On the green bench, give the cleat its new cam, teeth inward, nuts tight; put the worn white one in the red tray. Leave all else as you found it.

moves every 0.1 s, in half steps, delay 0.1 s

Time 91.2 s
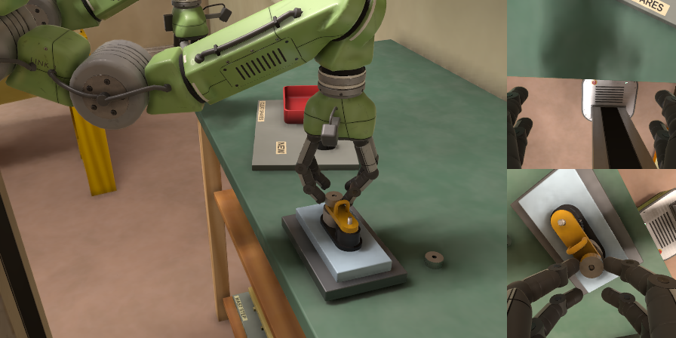C530 R526600411500600500404500528019t518483646i518518646m482512644r482489644e453560417 L466597524500600500529500404126t518574647i518426647m482426647r482574647e394560514

Rm500492497r500508497
Rt500513495
Rt500510497i500484495m500498500r500503500
Rt500508498i500487496m500500501r500500501
R497498499500490500500t500507498i500488496m500501501r500499501
R494498501500474500500t500506498i500489497m500502501r500498501
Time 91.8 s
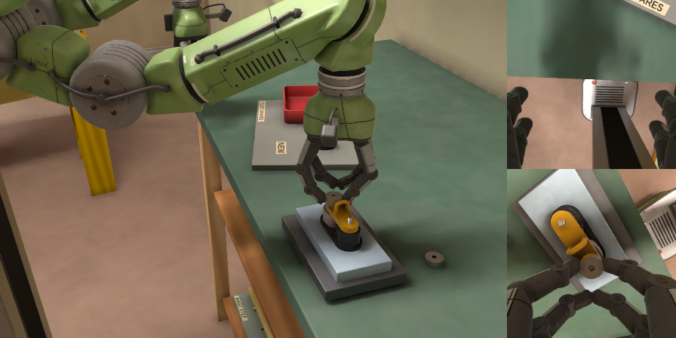C530 R526600411500600500404500527019t518483646i518518647m482507643r482494643e453560417 L466597524500600500529500404126t518574647i518426647m482426647r482574647e394560514

R492498502500462500500t500505498i500491497m500503501r500497501
R491498501500456500500t500504499i500493498m500504502r500496502
R491498501500456500500t500503499i500494498m500505501r500495501
R491500501500456500500
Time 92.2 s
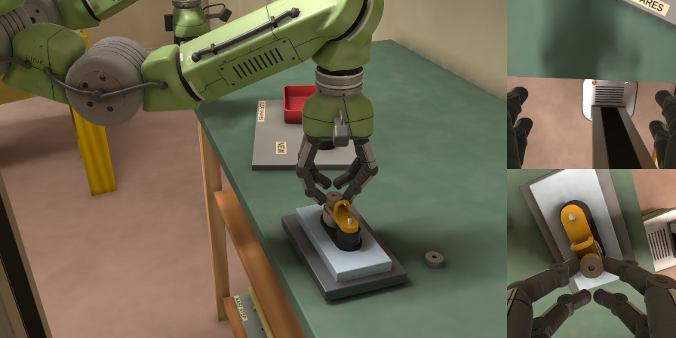C530 R525600411500600500400500498020t518483647i518518647m482511645r482490644e451559417 L466597524500600500529500404126t518574647i518426647m482426647r482574647e394560514

R490500499499458498500
R492498498499458498500
R492498498500458500500t500506498i500492498m500498500r500502500
R492498498500458500500t500507498i500490497m500496499r500504499e491486501
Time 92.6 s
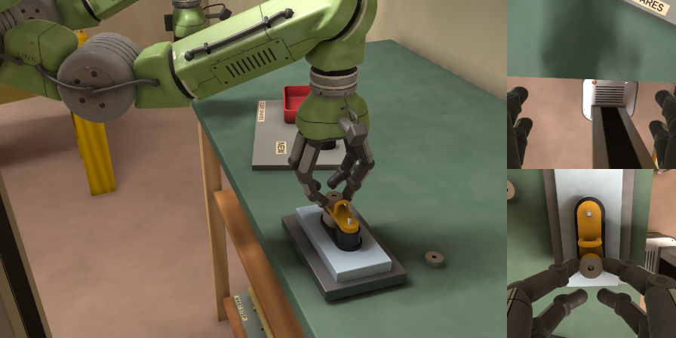C530 R524600411501600500406500466020t518482647i518518647m482513645r482488644e449557417 L466597524500600500529500404126t518574647i518426647m482426647r482574647e394560514

R492500498500456500500
R491500496500456500500
R491500496500458500500t500505498i500491497m500500499r500500501e497504499
R493498495500458500500i500493498m500501501r500499501
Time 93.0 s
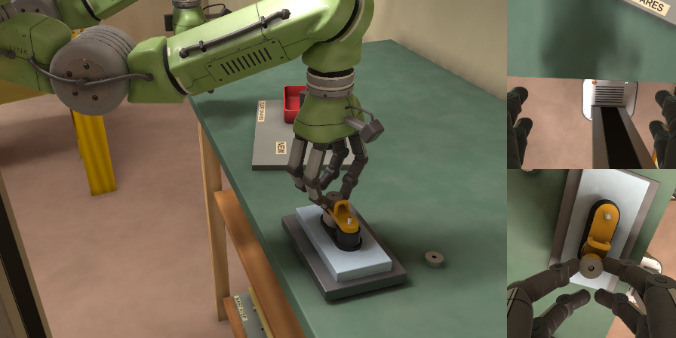C530 R522600410500600500422500437019t518482647i518517647m482510644r482491644e447556417 L466597524500600500529500404126t518574647i518426647m482426647r482574647e394559514

R494498497500468500500m500501501
R496500498500486500500t500506498
R497500499500496500500
hold
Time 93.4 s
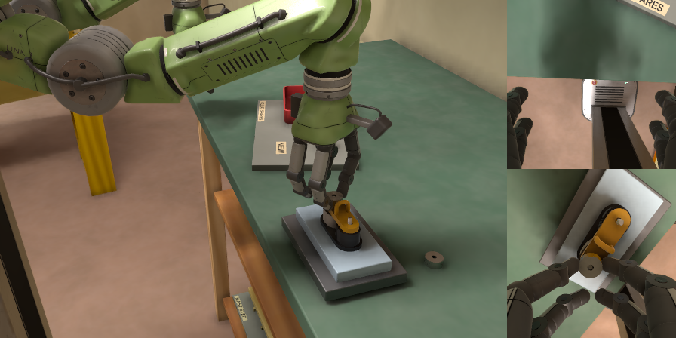C530 R522600410500600500435500424020t519482647i518518647m482511645r482490645e447555417 L466597524500600500529500404126t518574647i518426647m482426647r482574647e394559514

Ri501492497m500499499r500500499
Ri501493498m500501500r500499500
Rt500504499i501494498
Rt500501499i500498499m500501500r500500501
Rt500499500i500501500
Rt500499500i500502500m500501500r500499500
Rt500498500i500502500m500502500r500498500
R497498499t500497500i500503500m500503501r500497500
Rt500495500i500505500m500507501r500492501
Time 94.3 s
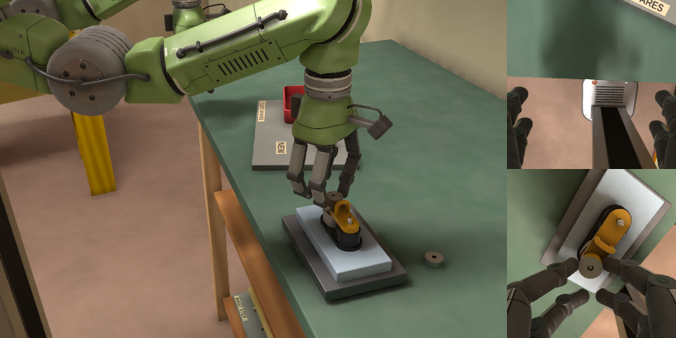C530 R522600410500600500436500423024t519480647i518520647m482512644r482489645e447555417 L466597524500600500529500404126t518574647i518426647m482426647r482574647e394559514

Rt500497500i500504500m500508501r500491501
Rt500499500i500502500m500508501r500491501
Rr500494501
Rm500503501
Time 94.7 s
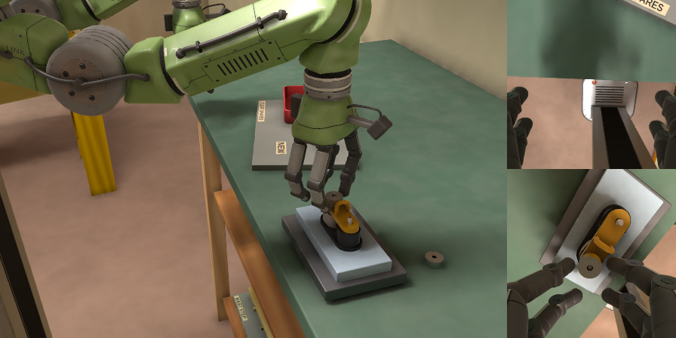C530 R522600410500600500436500423031t519476647i518524647m482520646r482480646e447555417 L466597524500600500529500404126t518574647i518426647m482426647r482574647e394559514

Rm500502501
hold
Rr500499500
hold
R498498501500504500500
R499498503500522500500
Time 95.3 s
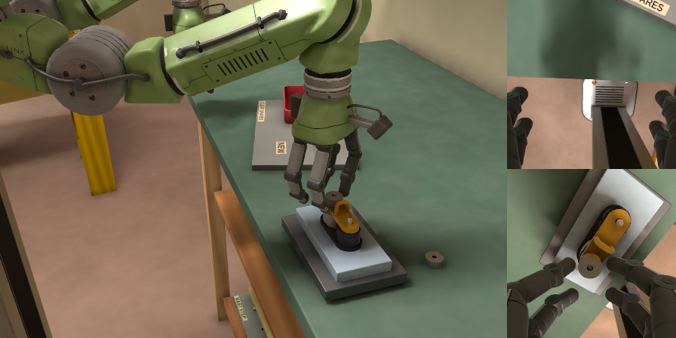C530 R522600410500600500435500424031t519476647i518524647m482523647r482477646e447555417 L466597524500600500529500404126t518574647i518426647m482426647r482574647e394559514

R503500505500542500500
R505500504500552500500
R505498504500552500500
R505498504500552500500
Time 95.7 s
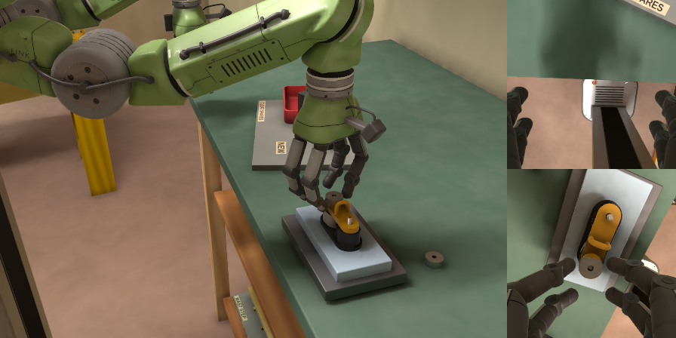C530 R523600411500600500415500448031t519476647i518524647m482523647r482477646e449557417 L466597524500600500529500404126t518574647i518426647m482426647r482574647e394559514

R505498504500548500500
R501498502500530500500
R498498501
hold
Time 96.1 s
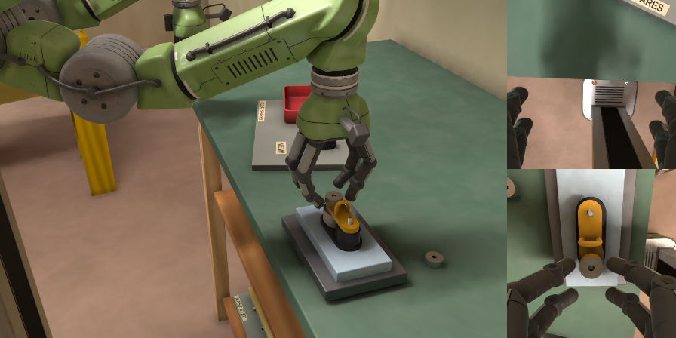C530 R524600411500600500404500474031t519476647i518524647m482523647r482477646e450558417 L466597524500600500529500404126t518574647i518426647m482426647r482574647e394559514

hold
R496498514
R499498522
R508498493
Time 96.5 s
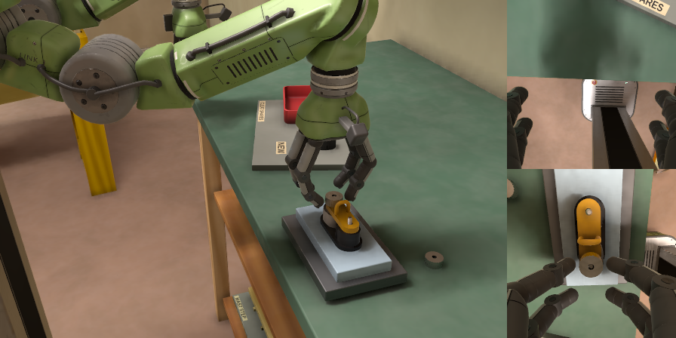C530 R524600413500600500404500473031t519476647i518524647m482523647r482477646e450559418 L466597524500600500529500404126t518574647i518426647m482426647r482574647e394559514

R513498462
R499500463
R480500486
R473498521499500498500
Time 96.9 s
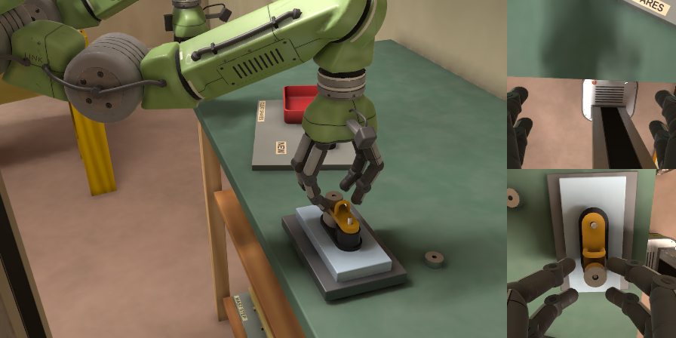C530 R525600408500600500404500473031t519476647i518524647m482523647r482477646e450558416 L466597524500600500529500404126t518574647i518426647m482426647r482574647e394559514

R479496547
R500498539
R519500517t499502499
R524500481
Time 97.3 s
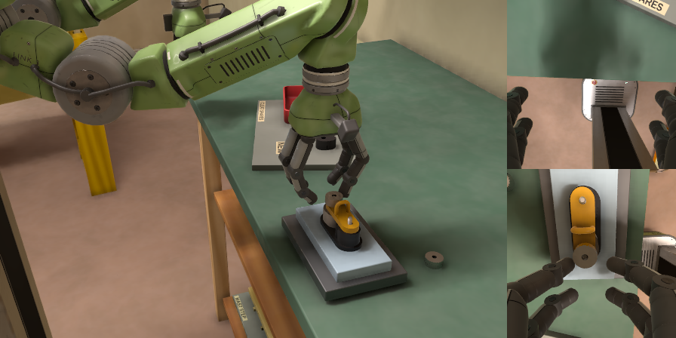C530 R523600415501600499404500473031t519476647i518524647m482523647r482477646e450559418 L466597524500600500529500404126t518574647i518426647m482426647r482574647e394559514

R517498453
R496498458
R476498484i500498499
R470498520
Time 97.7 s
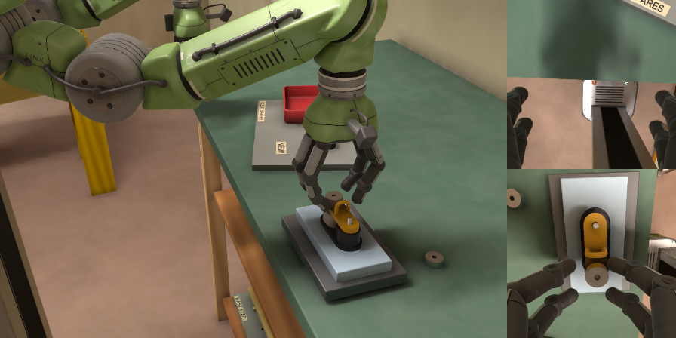C530 R525600408500600500404500473031t518477646i518524647m482523647r482477646e450558417 L466598524500600500529500404126t518574647i518426647m482426647r482574647e394559514

R479498547
R501498541
R519498517
R523498480
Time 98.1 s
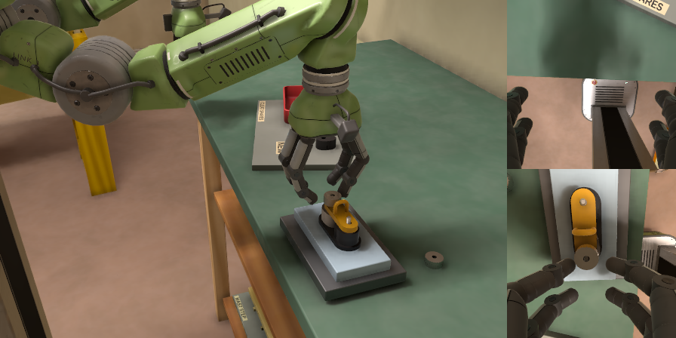C530 R524600415500600499404500473030t518477646i518523646m482523647r482477646e450559418 L466597524500600500529500404126t518574647i518426647m482426647r482574647e394559514

R517500453
R496500458i500498500
R477500481
R472498519
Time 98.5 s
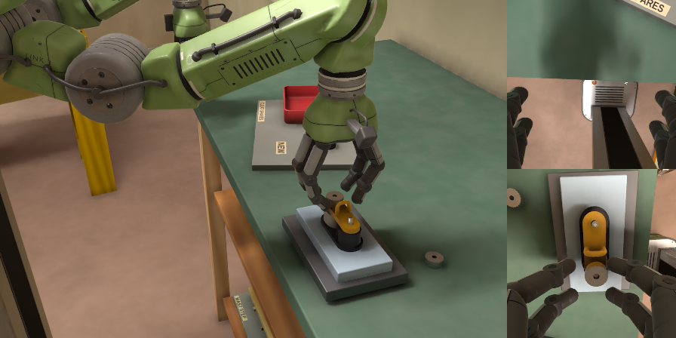C530 R525600408500600500404500473031t518477646i518523646m482523647r482477646e450558417 L466597524500600500529500404126t518574647i518426647m482426647r482574647e394559514

R479496547
R499498542t500501500
R518498519
R524498481
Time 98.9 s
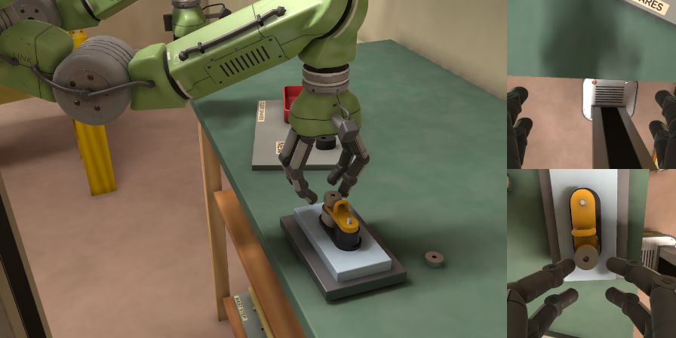C530 R523600415500600499404500473030t518477646i518523647m482523647r482477646e450559418 L466597524500600500529500404126t518574647i518426647m482426647r482574647e394559514

R517500453
R497500455
R477498481
R472498519
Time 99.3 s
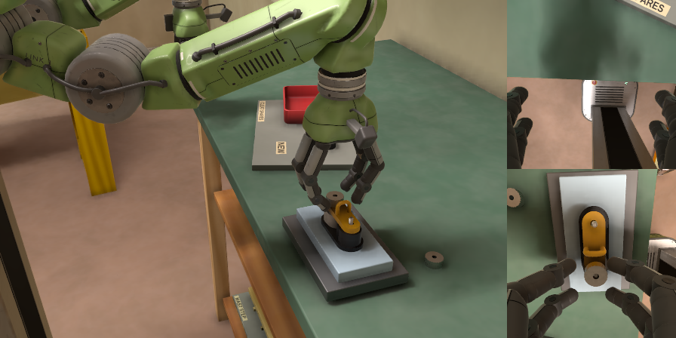C530 R525600408500600500404500473031t518477646i518524647m482523647r482477646e450558417 L466597524500600500529500404126t518574647i518426647m482426647r482574647e394559514

R479498547
R499498542
R518498519
R524498481
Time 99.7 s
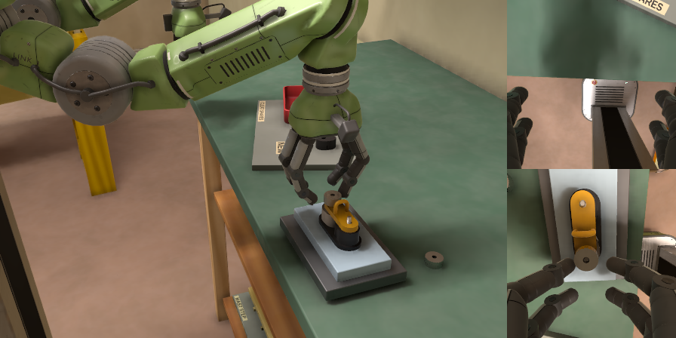C530 R523600415501600499404500473031t518477647i518523647m482523647r482477646e450559418 L466597524500600500529500404126t518574647i518426647m482426647r482574647e394559514

R517500453
R496500458
R478498483
R472496519
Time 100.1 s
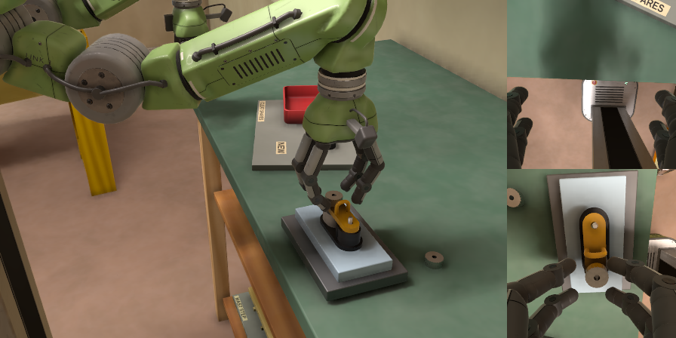C530 R525600408500600500404500473031t518477646i518524647m482523647r482477646e450558417 L466597524500600500529500404126t518574647i518426647m482426647r482574647e394559514

R479498547
R499498542
R517500518
R523498480
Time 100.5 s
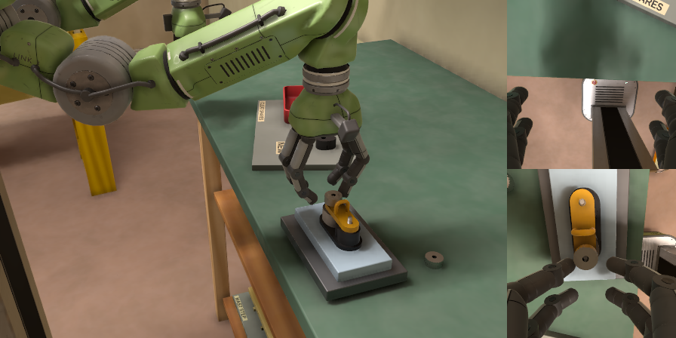C530 R523600415501600499404500473031t518477647i518523647m482523647r482477646e450559418 L466597524500600500529500404126t518574647i518426647m482426647r482574647e394559514

R517500453
R502498464
R486496492
R484496512
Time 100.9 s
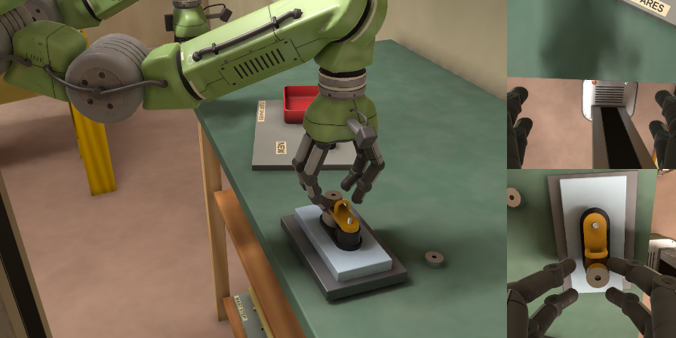C530 R525600409500600500404500473031t518477646i518524647m482523647r482477646e451558417 L466597523500600500529500404126t518574647i518426647m482426647r482574647e394559514

R490496518
R494498513
hold
hold
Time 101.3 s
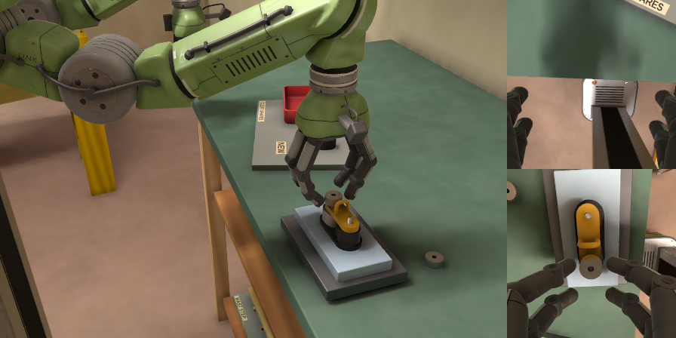C530 R524600411500600500404500473030t518477646i518523647m482523647r482477646e450559417 L466597524500600500529500404126t518574647i518426647m482426647r482574647e394559514

hold
hold
hold
R496498516502496499500
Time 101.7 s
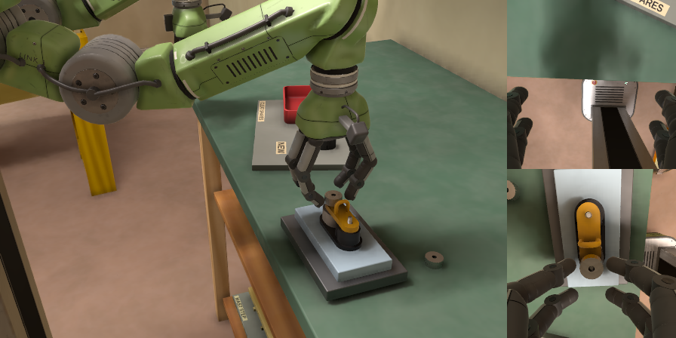C530 R524600411500600500404500473030t518477646i518523647m482523647r482477646e450558417 L466597524500600500529500404126t518574647i518426647m482426647r482574647e394559514

R498498524502494499500
R509500495
R514500461
R498500462
